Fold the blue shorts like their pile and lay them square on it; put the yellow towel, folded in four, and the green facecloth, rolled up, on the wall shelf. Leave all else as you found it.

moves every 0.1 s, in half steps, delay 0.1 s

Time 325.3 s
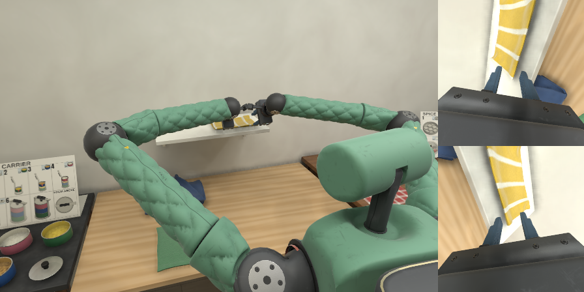C524 R542606568469557576486418556039e681594501 L505606558490557581514582444039e420573425

R520464463483500495500 L503464458483500495500
R524462465479500495506 L500464460479500495506
R527460470477500494500 L498460463477500494500
R527460472477500494506 L495460465477500494506e511482498
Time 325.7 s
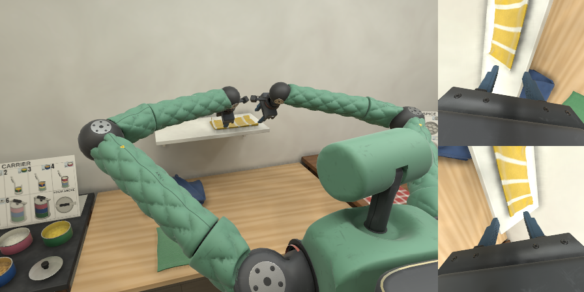C524 R546600561471568568483427566052e683589499 L505600550493568573517573434052e419570421

R526460476477500494500 L495462469477500494500
R524464479477500494500 L494462473477500494500
R519472485481500495500 L495470479480500497500
R512480490486500498500 L496480487486500498500
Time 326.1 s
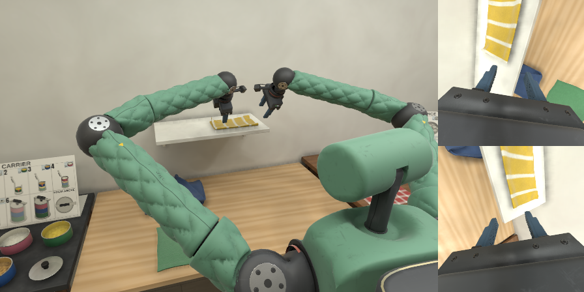C524 R551592556475580555479440578058e682584497 L503592544496580560520559422058e421566418

R507488495e489496502 L499490492
R505494497500500500503 L501494496498500500503
hold
R503498496500500500500
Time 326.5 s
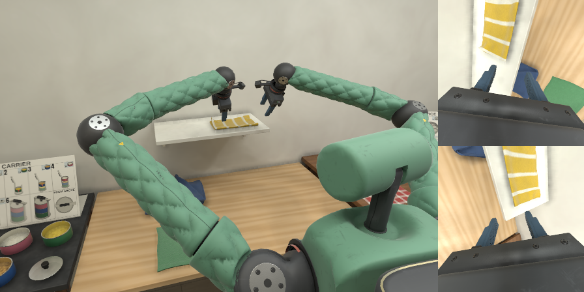C524 R552591556475581553479442579058e682582497 L502591543497582557520557420061e421565418

R502498498
hold
hold
hold
hold
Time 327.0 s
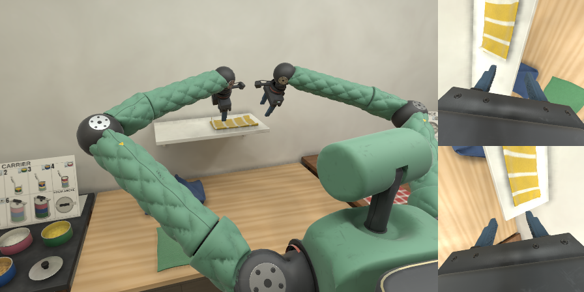C524 R552591556475581553479443579061e682583497 L502591543497582557520557420061e421565418

R503498496
R498502489 L498502489
R489508478498500500500 L491508478498500500500
R478518462494500501500 L482518463496500497500
R468526448492498501500 L476526450493502495500
